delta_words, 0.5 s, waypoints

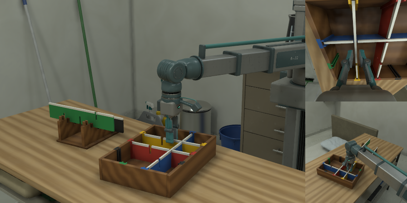R 53 574 1415, 0 100 -1, -50 0 -87, 18. Base. Camera 1470, -1 30 95, 100 2 0

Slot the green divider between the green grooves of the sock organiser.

R left 78 up 73 away 41 tipaway 0 B500501500
